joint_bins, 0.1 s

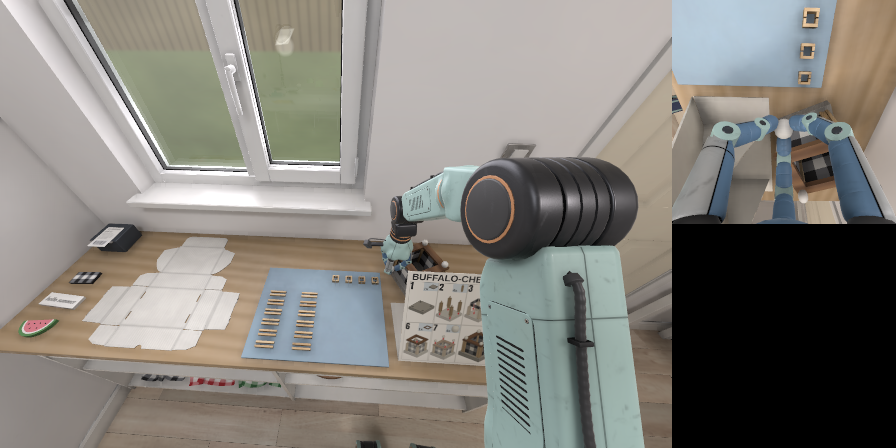R joints -6 32 96 -1 44 35, 510 58 170, 0 0 -100, 88 -47 0, 16, tips 0 -16 146, 14 7 145, -14 8 146. Torso joints 284. Base. Camera 55 215 790, 73 5 -69, 6 -100 0

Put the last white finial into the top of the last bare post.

136 127 129 129 128 125 3 128 128 128 128 128 128 128 128 128 128 128 128 128
